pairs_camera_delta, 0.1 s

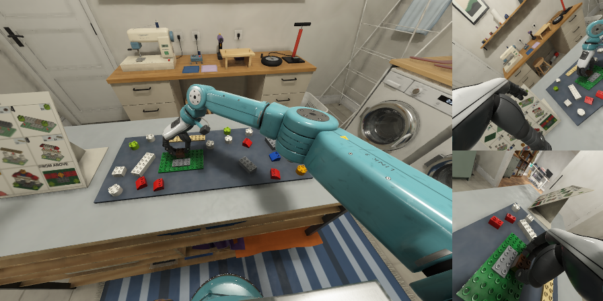R -169 0 553, 0 68 73, -100 7 -7, 26, tips 15 26 124, 24 67 125, 6 67 125. L -439 -66 175, 0 68 73, 12 73 -68, 96, tips 15 12 123, 21 -106 124, 4 -106 125. Base. Head -7 47. Camera 1318, 0 -68 -73

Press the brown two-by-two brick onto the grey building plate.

R: position x=-1 y=+2 z=+3 rotation rx=+0.2 ry=-0.1 rz=+0.1 grip=-15 thumb thumb_x=+3 thumb_y=+24 thumb_z=-8 index index_x=-2 index_y=-14 index_z=-4 middle middle_x=+0 middle_y=-12 middle_z=-4 | L: position x=+1 y=+0 z=+0 | base forward=+0 left=+0 turn_left=+0.0 | head pan=+0.1 tilt=+0.0
